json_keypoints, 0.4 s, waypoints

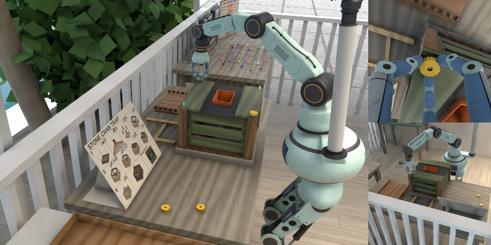R 551 -311 275, 0 0 -100, -98 18 0, 26, tips 0 -20 146, 18 10 146, -19 10 146. Base. Camera 164 1430 951, 23 -85 -47, -96 -27 3
{"arm": {"points": [551.3, -311.6, 395.0, 573.9, -315.3, 274.9, 528.4, -307.1, 275.0], "thumb": [0.0, -20.3, 146.5], "index": [18.3, 10.4, 146.1], "middle": [-19.3, 10.4, 146.3]}, "base": [0.0, 0.0, 0.000]}

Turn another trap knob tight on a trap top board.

{"arm": {"points": [550.5, -311.0, 396.6, 577.6, -305.6, 276.6, 522.9, -316.0, 276.6], "thumb": [0.0, -26.4, 146.7], "index": [22.9, 13.0, 146.5], "middle": [-23.9, 13.6, 146.7]}, "base": [-0.1, -0.1, 0.000]}
